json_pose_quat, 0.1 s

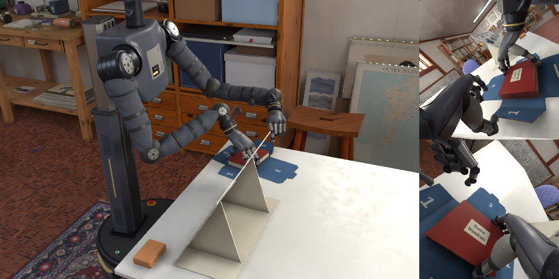R 491 -64 761, -2 -3 -100, 95 -31 -1, 96, tips 16 -16 121, 21 101 125, 4 100 126, -12 99 122, -27 94 107. L 578 65 794, 11 -45 -89, -20 86 -46, 39, tips 15 -10 115, 15 -84 116, 6 -44 74, -10 -40 66, -21 -39 60. Base. Camera 829 -1519 1666, -28 84 -47, 96 29 -4
{"right": {"position": [0.491, -0.064, 0.761], "rotation": [0.007, 0.810, 0.587, -0.016], "gripper": 0.096, "thumb": [0.016, -0.016, 0.121], "index": [0.021, 0.101, 0.125], "middle": [0.004, 0.100, 0.126], "ring": [-0.012, 0.099, 0.122], "little": [-0.027, 0.094, 0.107]}, "left": {"position": [0.578, 0.065, 0.794], "rotation": [0.032, -0.109, 0.965, -0.237], "gripper": 0.039, "thumb": [0.015, -0.010, 0.115], "index": [0.015, -0.084, 0.116], "middle": [0.006, -0.044, 0.074], "ring": [-0.010, -0.040, 0.066], "little": [-0.021, -0.039, 0.060]}, "base": [0.000, 0.000, 0.000]}

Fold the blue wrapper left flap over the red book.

{"right": {"position": [0.490, -0.064, 0.755], "rotation": [0.011, 0.809, 0.588, -0.015], "gripper": 0.087, "thumb": [0.012, 0.006, 0.124], "index": [0.020, 0.075, 0.128], "middle": [0.005, 0.087, 0.126], "ring": [-0.011, 0.090, 0.123], "little": [-0.026, 0.092, 0.108]}, "left": {"position": [0.575, 0.056, 0.800], "rotation": [0.030, -0.111, 0.964, -0.239], "gripper": 0.038, "thumb": [0.017, -0.011, 0.115]}}
